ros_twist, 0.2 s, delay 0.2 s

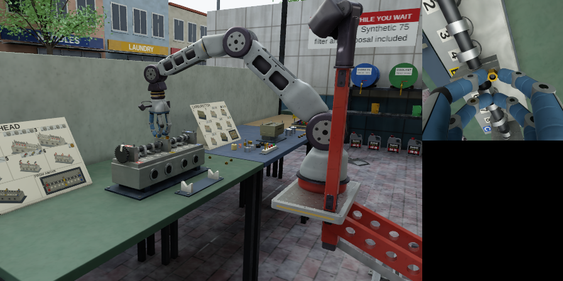R 951 85 197, -2 -7 -100, 96 -29 0, 12, tips 18 -13 147, 18 14 147, -18 7 144, -18 -8 145. Base. Camera 57 1088 441, 53 -83 -20, -84 -54 2

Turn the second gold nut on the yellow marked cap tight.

twist: {linear: {x: 0.002, y: 0.003, z: 0.001}, angular: {x: 0.00, y: 0.00, z: 0.25}}
gripper: {position: 0.000}
thumb: {thumb_x: 0.001, thumb_y: 0.035, thumb_z: -0.013}
index: {index_x: 0.000, index_y: -0.045, index_z: -0.018}
middle: {middle_x: 0.000, middle_y: -0.037, middle_z: -0.019}
ring: {ring_x: 0.000, ring_y: 0.036, ring_z: -0.019}
cmd_vel: {linear: {x: 0.000, y: 0.000}, angular: {z: 0.00}}
